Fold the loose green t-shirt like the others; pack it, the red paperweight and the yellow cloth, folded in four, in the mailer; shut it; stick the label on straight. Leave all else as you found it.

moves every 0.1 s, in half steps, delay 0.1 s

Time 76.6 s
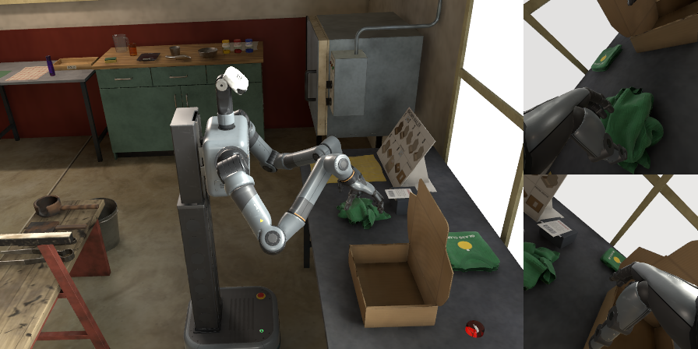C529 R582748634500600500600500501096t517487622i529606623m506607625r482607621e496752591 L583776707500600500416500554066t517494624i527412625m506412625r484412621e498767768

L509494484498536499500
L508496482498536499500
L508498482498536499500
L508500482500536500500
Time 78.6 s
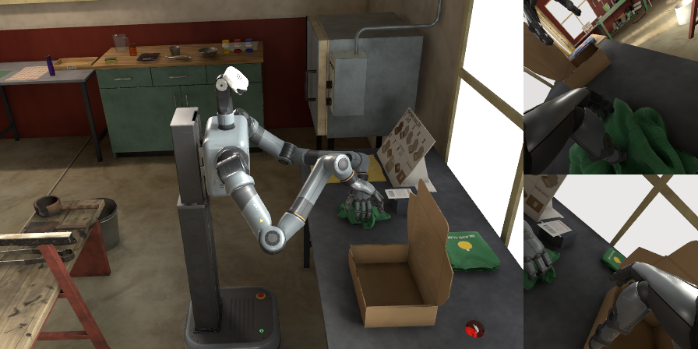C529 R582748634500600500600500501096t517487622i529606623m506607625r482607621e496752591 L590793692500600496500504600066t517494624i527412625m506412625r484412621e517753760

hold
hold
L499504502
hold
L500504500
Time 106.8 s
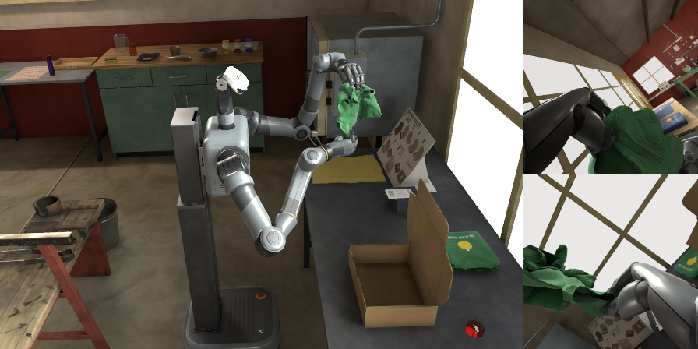C529 R576698688537491593593499463000t516537625i524550625m506550626r487548621e494754592 L580656703520564426483576562009t518463622i525437625m506439626r486443620e532724765

hold
Ri498479490
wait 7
R501490494495498502500 L501504507497498503500
R499480487488496503500 L504508515494498508500
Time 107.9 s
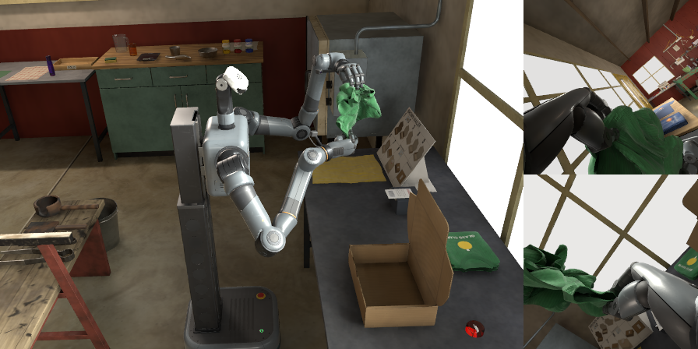C529 R576698688537492593593499463000t515537625i524549624m506550626r487548621e494754592 L580656703519564426483577562009t518463622i525437625m506439626r486443620e532724765

R500468480481492504500 L506514525490496513500
R499460478475490506500 L508520532488494517500
R498454475473490508500 L509522535488494517500
R497452477470490509500 L510522533486494518500
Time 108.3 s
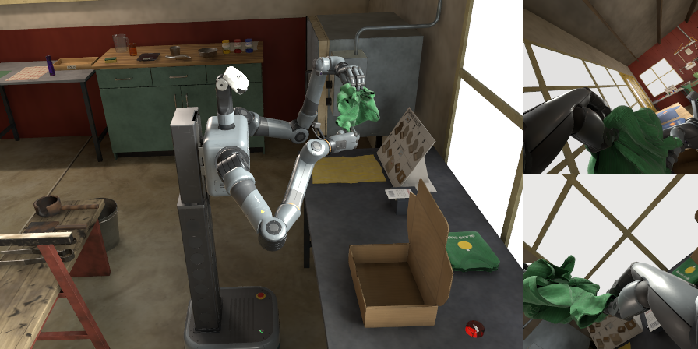C529 R576691683531507595595498469000t515537625i524549624m506550626r487548621e496738581 L581660708516561422473578556009t518463622i525437625m506439626r486443620e530728767

R497450481470490509500 L508526527485494519500
R500448485473490508500 L505532524487494520500
R503444488473490508500e491388490 L505538518486494522500e478546495
R505442494473490508500e504406502 L505544513483494523500
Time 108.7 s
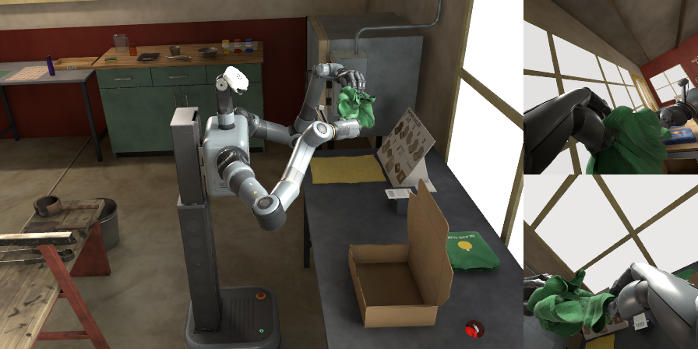C529 R576679678523531592597497477000t515537625i524549624m506550626r487548621e494705572 L583667714510553416457578545009t517463622i525437625m506438626r486443620e525738768

R504440495475492506500 L504546511483492523500t504472487
R503442497475492506500 L503546508484492521500
R501450498478492505500 L502536505487494518500
R501464498483492503500 L500526504492496514500
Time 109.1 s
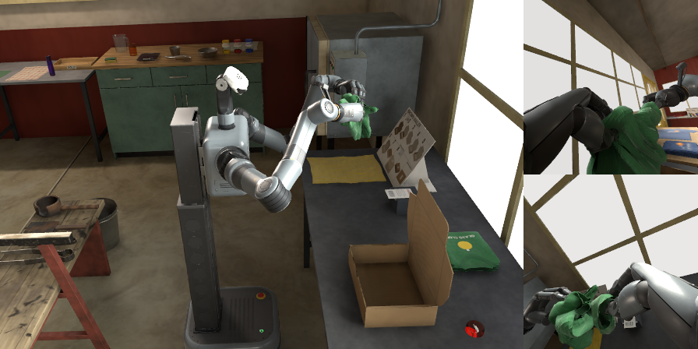C529 R577668678515548586599498484000t515537625i524549624m506550626r487548621e500694575 L583676716507545411443575533009t517463622i525437625m506438626r486443620e519749766

R501482498 L499514502495498506500
R500496500497500501500 L500504500
R498500499
hold
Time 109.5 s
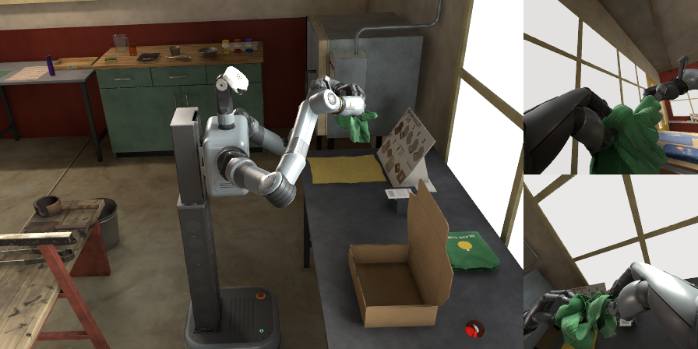C529 R577666677513552584599498485000t515537625i524549624m506550626r487548621e502692577 L583678716506543410440574531009t516463622i525437625m506438626r486443620e517750766

Lm500513494
Lt502485495i499511496m500503497r499493502
L500500500t500515504i501486502m500482501r498475503
Lt500538502i503467500m500469499r497462501
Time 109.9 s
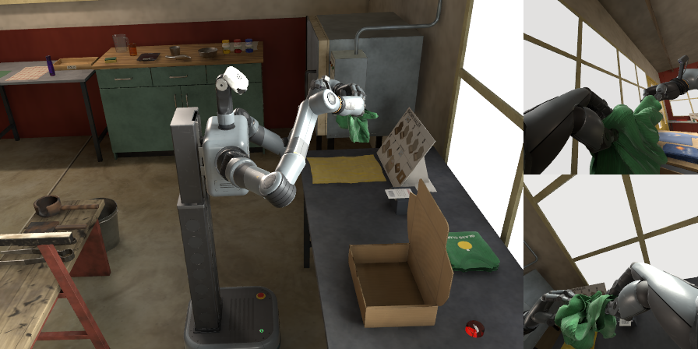C529 R577666677513552585599498485000t515537625i524549624m506550626r487548621e502692576 L583678716506543410440574531012t516464622i525436625m506436626r486438622e518750766

Lt501541500i503465498m500472499r497469499
Lt501532497i502477497m500482498
Lt500513498i501492498m500490498r499493498
Lt500503500i500499500m500495499r500497499
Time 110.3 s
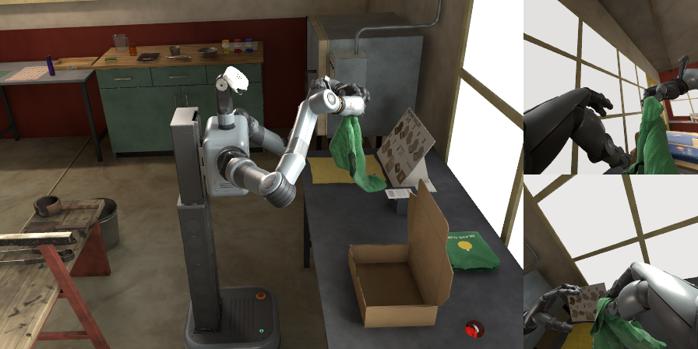C529 R577666677513552585599498485000t515537625i524549624m506550626r487548621e502692576 L583678716507543410440574531087t517506623i528401624m506405625r483403622e518750766

Lm500497500
hold
Lt500499500
Lt500499500
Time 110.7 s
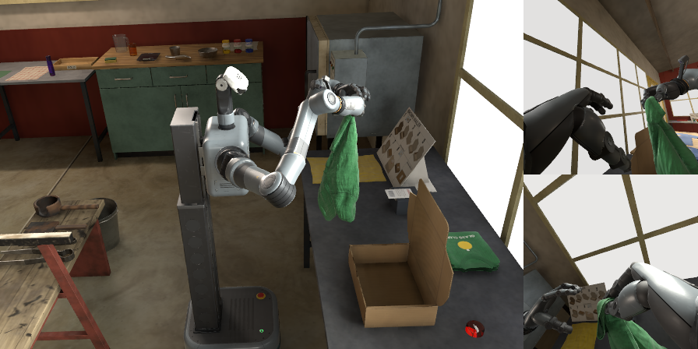C529 R577666677513552585599498485000t515537625i524549624m506550626r487548621e501692576 L583678716507543410440574531089t517507624i528401625m506400625r483401621e517750766

hold
L499500502499500502500
R501492503497498501500 L498506510498498505500
R503482503490496502500 L494512519493498510500
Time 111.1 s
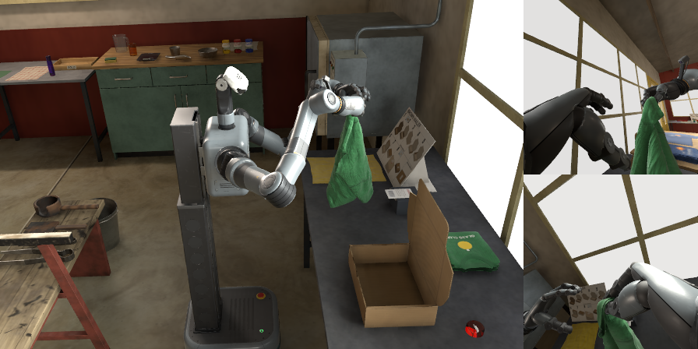C529 R577666677513552584599498485000t515537625i524549624m506550626r487548621e501692576 L583678717506543410439573531089t517506624i528401625m506400625r483401621e517751766

R503472508483494503500 L491522535491496516500
R504464511481492504500 L487530549487494518500
R501466512483492503500 L486530546487494520500
R500474509490496502500 L485524535486494522500
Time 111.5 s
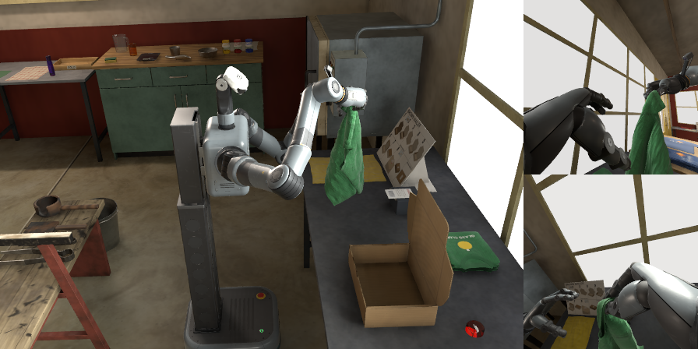C529 R577659679507563577600500491000t515537625i524549624m506550626r487548621e510687583 L581684726505535407429567521089t517506624i528401625m506400625r483401621e511757768

R498480504 L487522525486494522500
R500484500 L489520519483494523500
R501484503500500500500 L489520519483494523500
R502482505 L489522524485494524500
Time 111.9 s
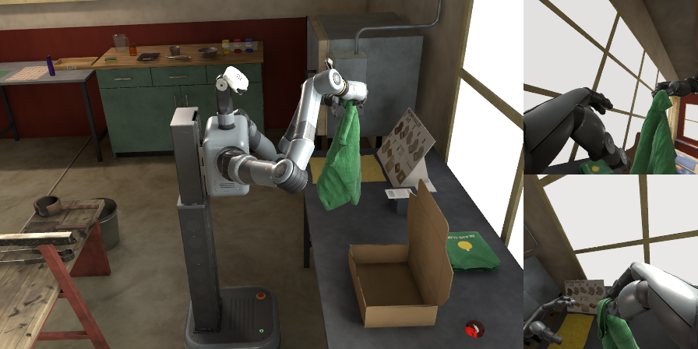C529 R578655680507564576600500491000t515537625i524549624m506550626r487548621e512685586 L578688730504524403417555510089t517506624i528401625m506400625r483401621e504763767

R501482507 L488524527485492524500e470524489
R501480507 L486524527482492525500
R500480504 L487524525482494525500
R500482504 L487524525485494524500
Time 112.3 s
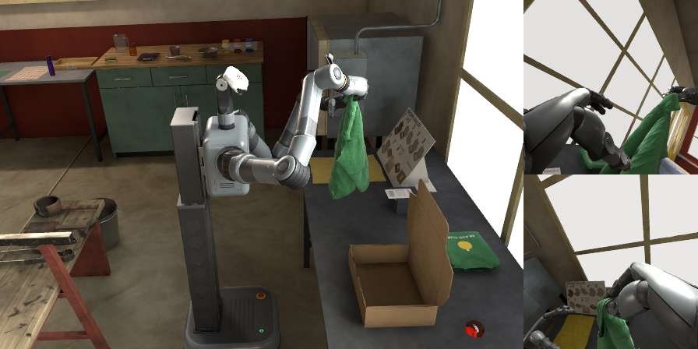C529 R578652681506564576600500491000t515537625i524549624m506550626r487548621e513684587 L576692735506514401409542500089t517506624i528401625m506400625r483401621e499767765

R500482504 L487524525485492524500e461518509
R501482507 L487524525483492523500e453518523
R499480506 L487524525483494523500e454516519
R499480506 L485524524483494523500
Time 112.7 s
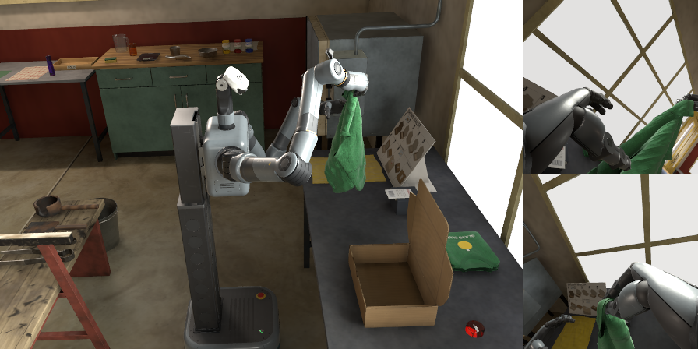C529 R578648682506564576600500491000t515537625i524549624m506550626r487548621e515682590 L573697741510504401403524491089t517506624i528401625m506400625r483401621e490771767

R502480505 L487524525485494524500
R503482503 L487524525485494524500
R500486504 L488520521487494520500
R500488504 L491514516489494515500e471506507
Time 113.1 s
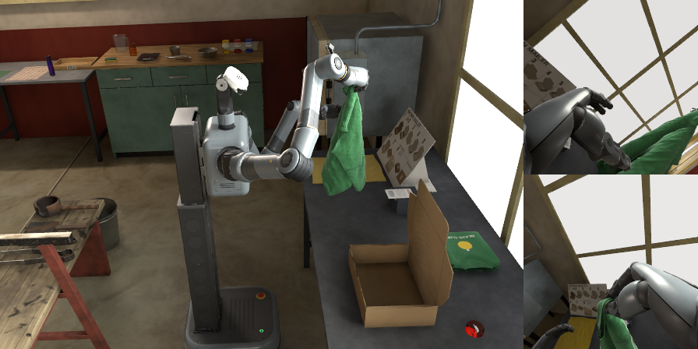C529 R578644683506564576600500491000t515537625i524549624m506550626r487548621e517679592 L570702746515494401401505485089t517506624i528401625m506400625r483401621e482774767

L494508508494498508500e479502513
R500496500 L497504501498500504500
L500500500
hold
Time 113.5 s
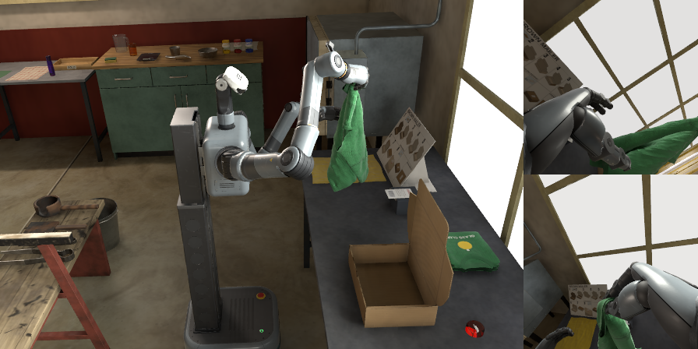C529 R579643684507564576600500491000t515537625i524549624m506550626r487548621e517679593 L569704748517491402402499483089t517506624i528401625m506400625r483401621e478775768

hold
hold
hold
hold
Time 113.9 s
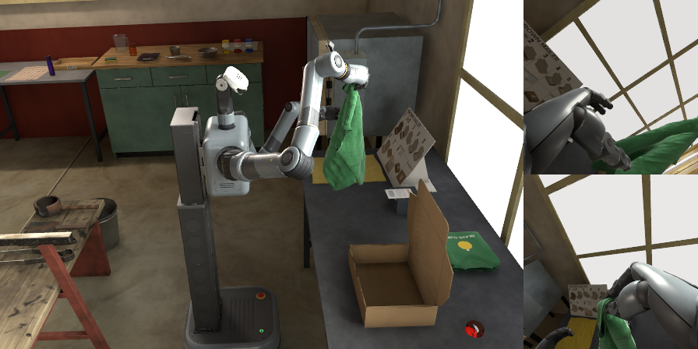C529 R579643684507564576600500491000t515537625i524549624m506550626r487548621e517679593 L569704748517491402402499483089t517506624i528401625m506400625r483401621e478775769

hold
hold
hold
hold
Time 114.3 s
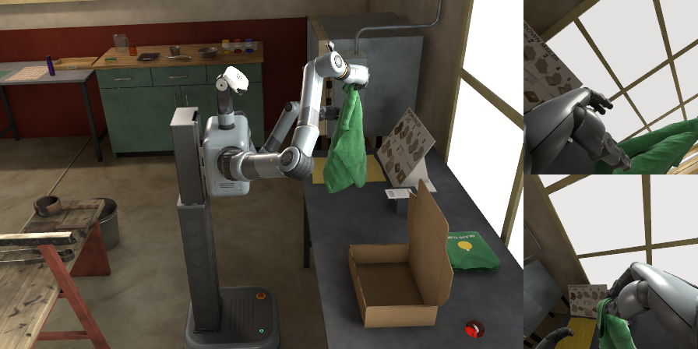C529 R579643684507564576600500491000t515537625i524549624m506550626r487548621e517679593 L569704748517491402402499483089t517506624i528401625m506400625r483401621e478775769

hold
hold
hold
hold
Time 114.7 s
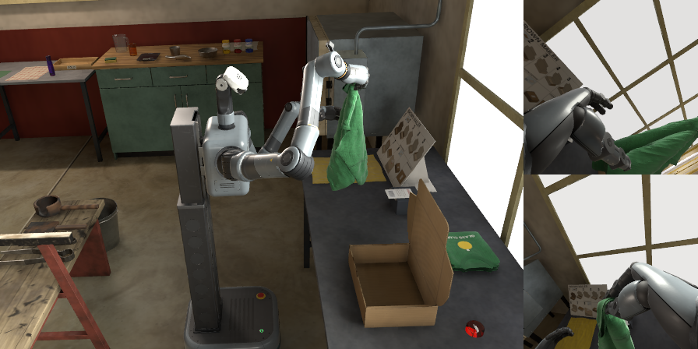C529 R579643684507564576600500491000t515537625i524549625m506550626r487548621e517679593 L569704748517491402402499483089t517506624i528401625m506400625r483401621e478775769

hold
hold
hold
hold
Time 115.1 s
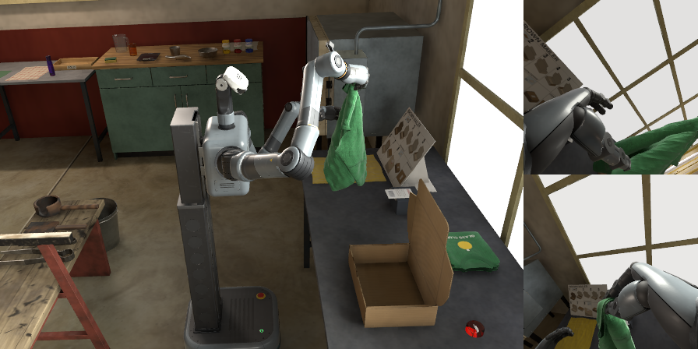C529 R579643684507564576600500491000t515537625i524549625m506550626r487548621e517679593 L569704748517491402402499483089t517506624i528401625m506400625r483401621e478775769

hold
hold
hold
hold
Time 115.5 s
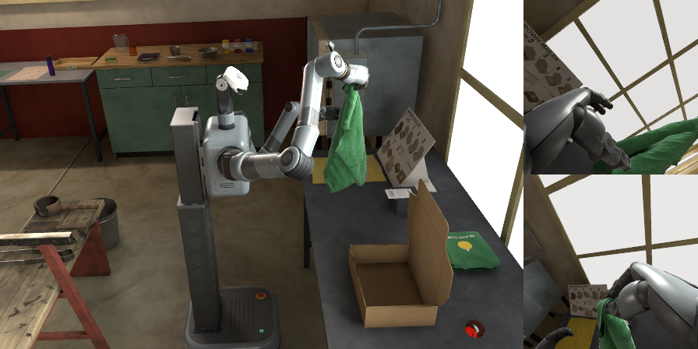C529 R579643684507564576600500491000t515537625i524549625m506550626r487548621e517679593 L569704748517491402402499483089t517506624i528401625m506400625r483401621e478775769

hold
hold
hold
hold
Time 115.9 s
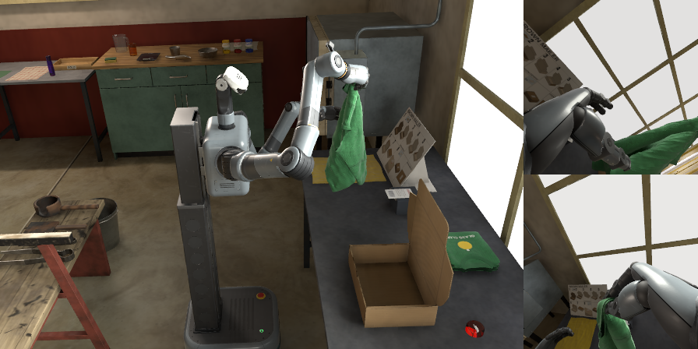C529 R579643684507564576600500491000t515537625i524549625m506550626r487548621e517679593 L569704748517491402402499483089t517506624i528401625m506400625r483401621e478775769

hold
hold
hold
hold
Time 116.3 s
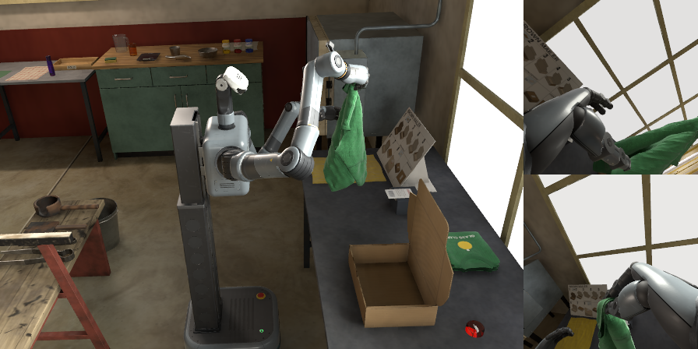C529 R579643684507564576600500491000t515538625i524549625m506550626r487548621e517679593 L569704748517491402402499483089t517506624i528401625m506400625r483401621e478775769

hold
hold
hold
hold
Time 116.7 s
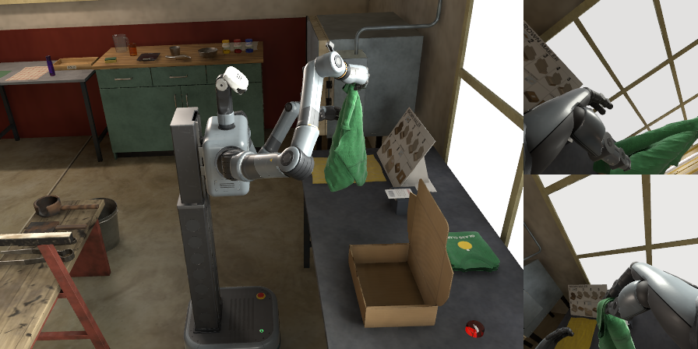C529 R579643684507564576600500491000t515538625i524549625m506550626r487548621e517679593 L569704748517491402402499483089t517506624i528401625m506400625r483401621e478775769

hold
hold
hold
hold
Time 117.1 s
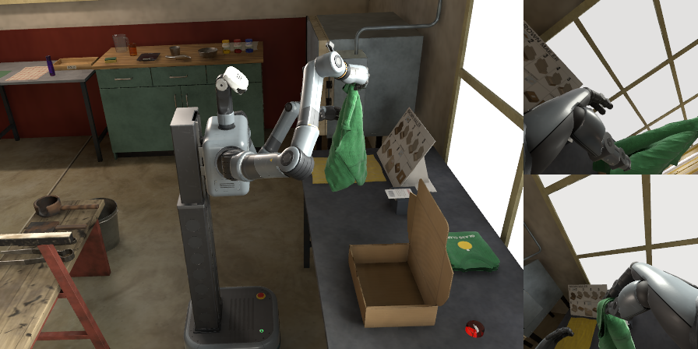C529 R579643684507564576600500491000t515538625i524549625m506550626r487548621e517679593 L569704748517491402402499483089t517506624i528401625m506400625r483401621e478775769

hold
hold
hold
R500500500500506500500 L499506497
R500500500500512500500 L497512497
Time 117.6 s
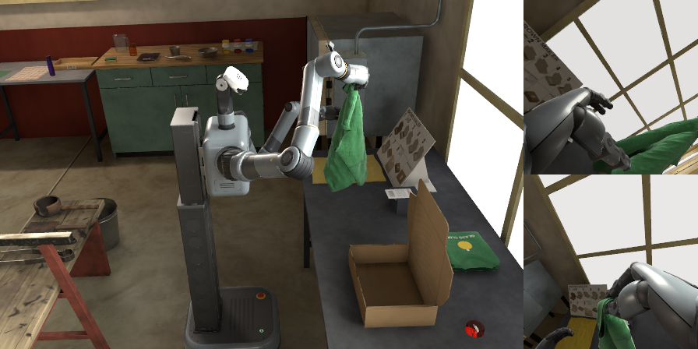C529 R579643684507564576600500491000t515538625i524549625m506550626r487548621e517678593 L569704748517491402402499483089t517506624i528401625m506400625r483401621e478775768

R503500499500522500500 L495518496
R504500500500528500500 L494522495
R504500502500532500500 L494526493e474508495
R504500502500532500500 L494526493503498499500e470504504
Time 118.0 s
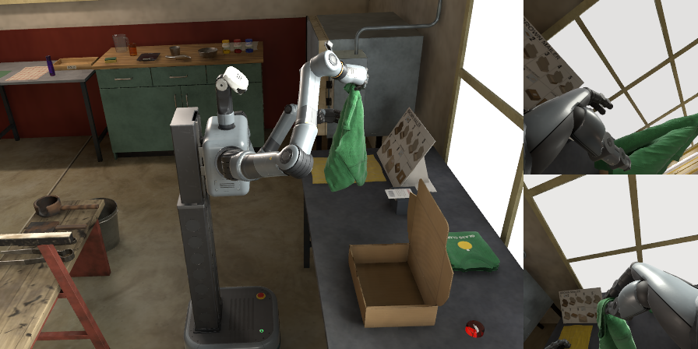C529 R580643684520564574597500474000t515537625i524549625m506550626r487548621e516676594 L568708746517491402402499483089t517506624i528401625m506400625r483401621e473776767

R504500502500532500500 L496526494e469502510
R504500502500532500500 L496526494e470502509
R504500500499532502500 L494528493
R506500501499530502500 L494526495
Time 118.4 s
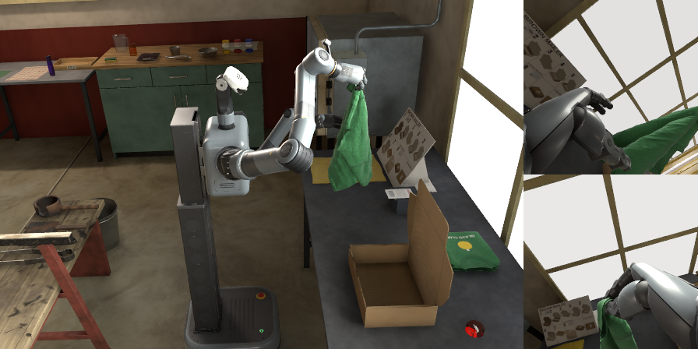C529 R581643684535564568589500454000t515537625i524549624m506550626r487548621e517673596 L568713745518492402402500482089t517506624i528401625m506400625r483401621e468777768

R505500502500530500500e504476521 L494524493502500501500e477502498
R505502502500532500500 L494526493e473500508
R505500502500532500500 L494526493e471500511
R505500502500532500500 L494526493500498500500e472500509
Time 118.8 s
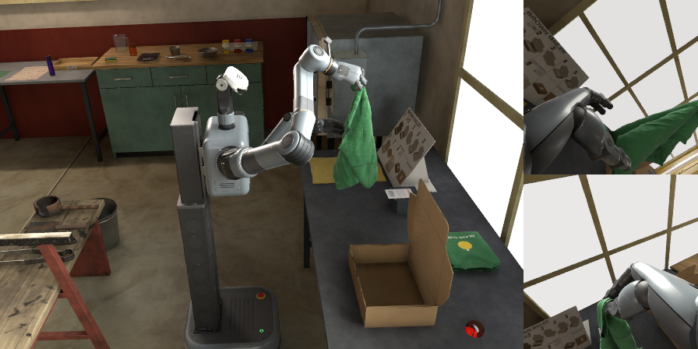C529 R583643683552564557574500433000t515537625i524549624m506550626r487548621e518667603 L566720744518493402402500482089t517506624i528401625m506400625r483401621e461777768

R505500502500530500500 L496526494e476500500
R505502502499532502500 L496526494
R505500502499532502500e502470536 L494526493502500501500
R506500505500532500500e493464534 L494526493
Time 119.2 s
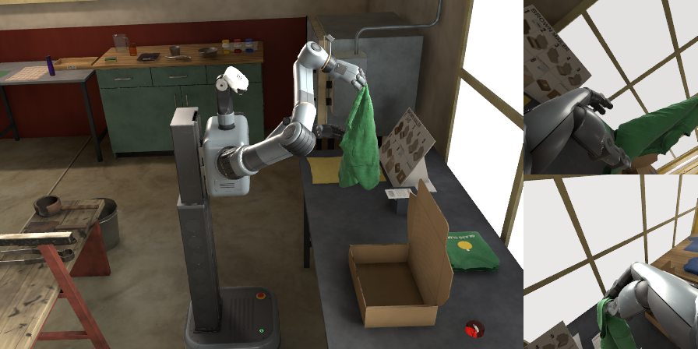C529 R585643683563564543556500417000t515537625i524549624m506550626r487548621e520662611 L565725742519493402402500481089t517506624i528401625m506400625r483401621e456777767

R506500505500532500500e489462535 L494526495e479500497
R507502503500530500500e488464536 L494526493e477498507
R507500503500530500500e487466538 L494526493503500499500e475496511
R507500503502532501500e489466543 L494526493e476494509
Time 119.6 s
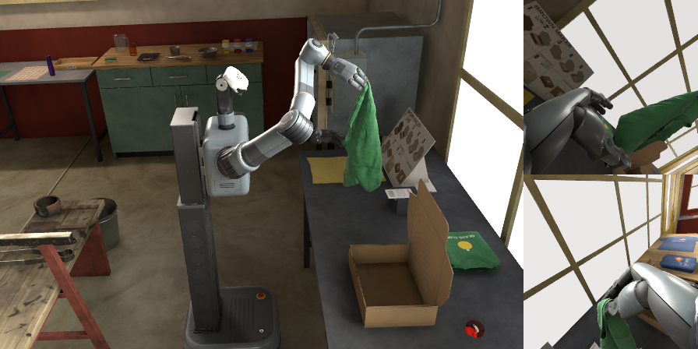C529 R586643683571564529538500407000t515537625i524549624m506550626r487548621e518656616 L564730741520494402402500480089t517506624i528401625m506400625r483401621e453777767

R507502503501532503500t506537481e488468547 L494528493502498501500e479496504
R507504503499532502500e480464550 L496526494e483500495
R507502503499532502500e474460554 L496526494
R507500503500532500500e472462558 L494524493
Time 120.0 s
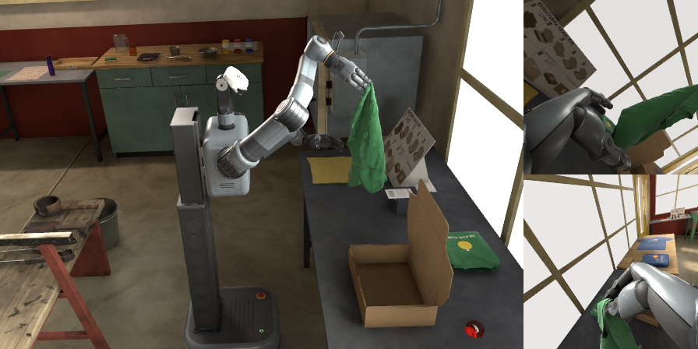C529 R588643683576564509512500401000t515537624i524549624m506550625r487548621e513646629 L563737739521495402402500479089t517506624i528401625m506400625r483401621e448777767

R509502504500530500500e472468564 L494526493502500501500
R509502504499530502500e473474567 L494526493
R507500503499526502500e478484558 L495520496
R503500503500518500500e488490543 L497514497
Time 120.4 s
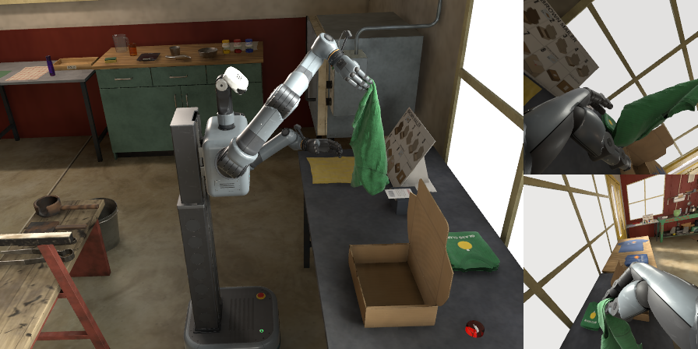C529 R590643683576564494492500400000t515537624i524549624m506550625r487548621e509642640 L562742738521496402402500479089t517506624i528401625m506400625r483401621e445777766

R502500501
L499502497
hold
hold
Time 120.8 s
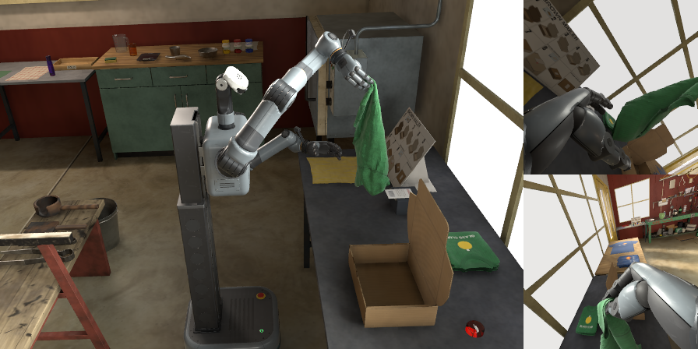C529 R590643683576564488484500401000t515537624i524549624m506550625r487548621e507640645 L562744738521496402402500479089t517506624i528401625m506400625r483401621e444776765

hold
hold
hold
hold
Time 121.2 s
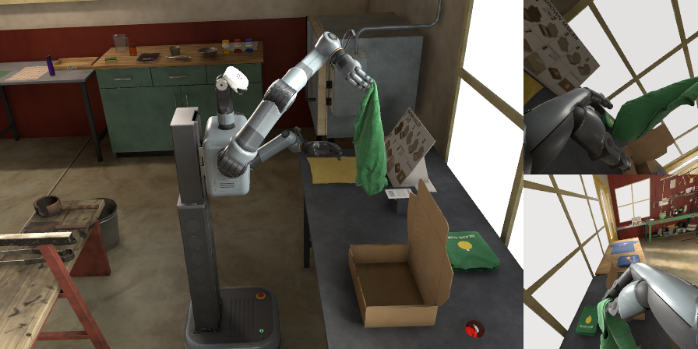C529 R590643683576564488484500401000t515537624i524549624m506550625r487548621e507640645 L562744738521496402402500479089t517506624i528401625m506400625r483401621e444776765

hold
hold
hold
hold
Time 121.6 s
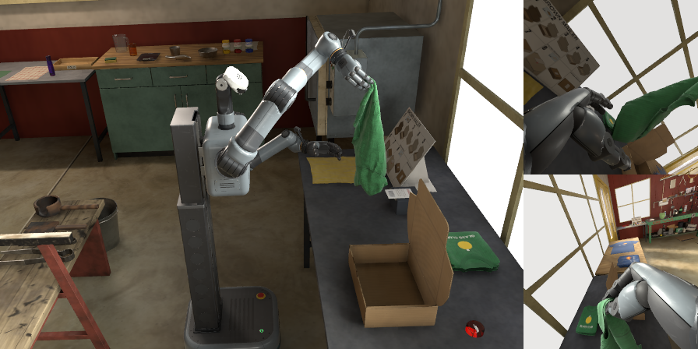C529 R590643683576564488484500401000t515537624i524549624m506550625r487548621e507640645 L562744738521496402402500479089t517506624i528401625m506400625r483401621e444776765

hold
hold
hold
hold
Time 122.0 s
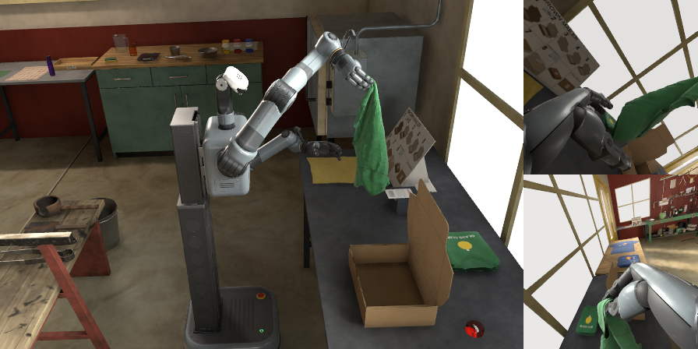C529 R590643683576564488484500401000t515537624i524549624m506550625r487548621e507640645 L562744738521496402402500479089t517506624i528401625m506400625r483401621e444776765

hold
hold
hold
hold
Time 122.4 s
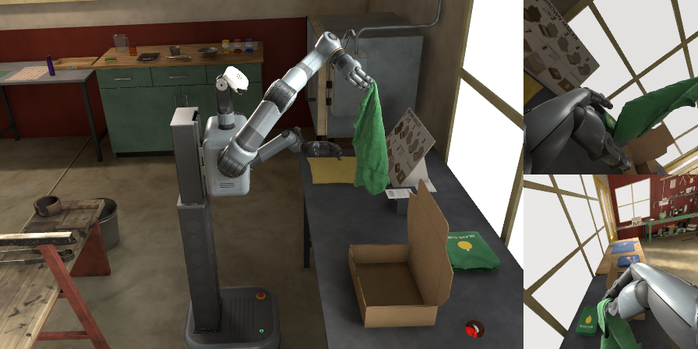C529 R590643683576564488484500401000t515537624i524549624m506550625r487548621e507640645 L562744738521496402402500479089t517506624i528401625m506400625r483401621e444776765

hold
hold
hold
hold
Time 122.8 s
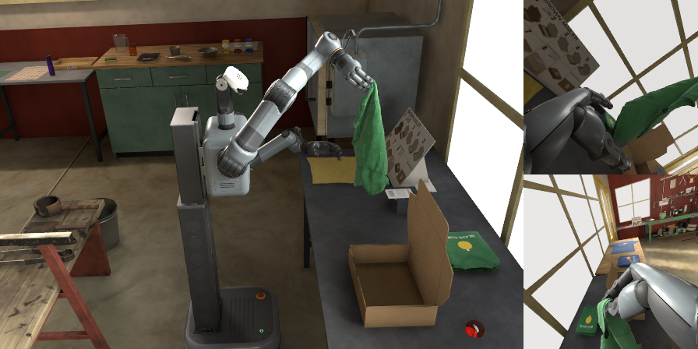C529 R590643683576564488484500401000t515537624i524549624m506550625r487548621e507640645 L562744738521496402402500479089t517506624i528401625m506400625r483401621e444776765

hold
hold
hold
hold
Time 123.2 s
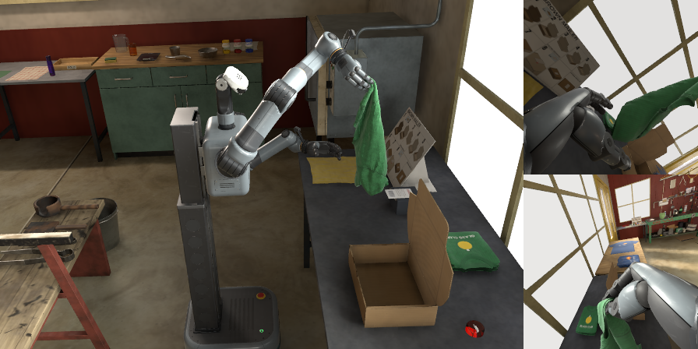C529 R590643683576564488484500401000t515537624i524549624m506550625r487548621e507640645 L562744738521496402402500479089t517506624i528401625m506400625r483401621e444776765

hold
hold
hold
hold
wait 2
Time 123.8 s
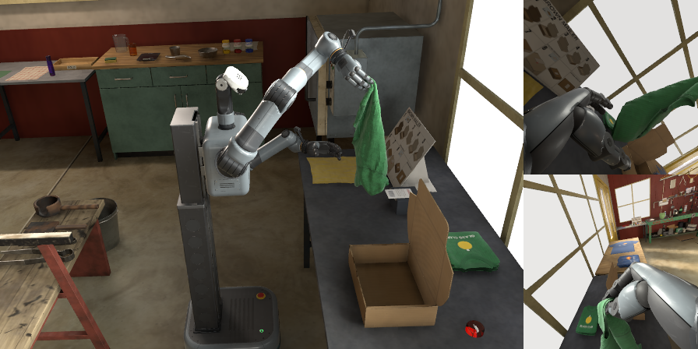C529 R590643683576564488484500401000t515537624i524549624m506550625r487548621e507640645 L562744738521496402402500479089t517506624i528401625m506400625r483401621e444776765

hold
hold
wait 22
L500498489504492502500t500498500i500502500m500501500r500502500e489500500
L499494478505484502500t500493500i499508500m500507500r501508500e479496502
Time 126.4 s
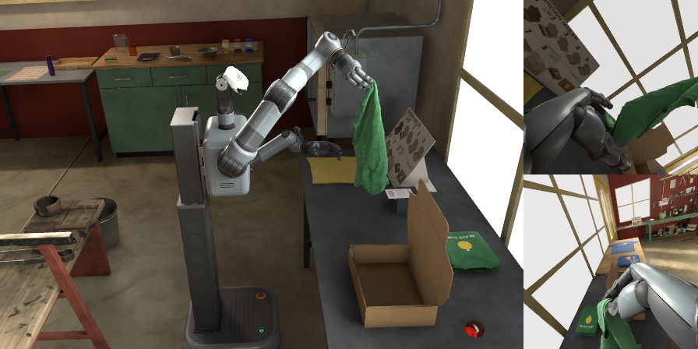C529 R590643683576564488484500401000t515537624i524549624m506550625r487548621e507641645 L562744737523497403403499477088t517505624i528402625m506401625r483401621e443776765

L499492473505482504500t500488500i499512500m500512500r501513500e477496497
L502494475506480507500t500489500i499511500m500512500r501511500e479490517
L505494478506478507500t500496500i500502500m500501500r500505500e482464590
L498492471506480505500i500501500m500501500e489448624
